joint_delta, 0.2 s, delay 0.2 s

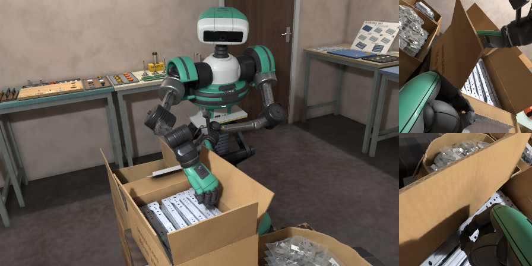R joints 73 39 -30 51 62 -88 -25, 634 -388 898, -27 1 -96, 89 40 -24, 0, tips 19 57 116, 18 65 126, 7 44 73, -10 41 66, -22 39 60. L joints 57 -11 -82 81 -18 -47 154, 447 -361 923, 15 -97 -21, -98 -18 11, 0, tips 17 -43 124, 18 -52 126, 7 -45 63, -10 -43 56, -22 -42 51. Torso joints 211. Base. Camera 1391 -742 1483, -83 38 -40, 44 90 -5

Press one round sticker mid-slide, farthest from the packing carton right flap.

R500500500500500500500501t500500499i502497500m500500500r500500500l500500500 Lt505481492i501518492m500500500r500501501l501500501 B500500500
